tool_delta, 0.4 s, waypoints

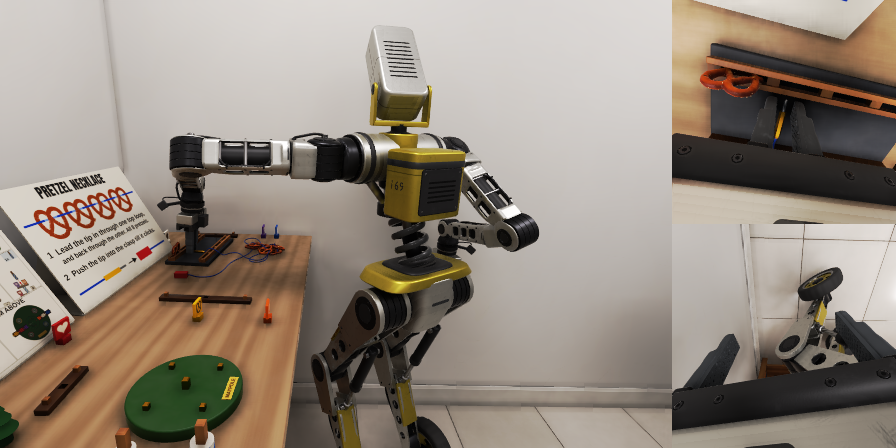R 398 547 1194, 1 100 1, 27 0 -96, 110. L -436 402 1086, -8 100 0, 5 0 100, 18. Base. Camera 1208, 1 27 96, 100 -4 0

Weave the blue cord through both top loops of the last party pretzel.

R500500500 L492500499500498500500 B500500500
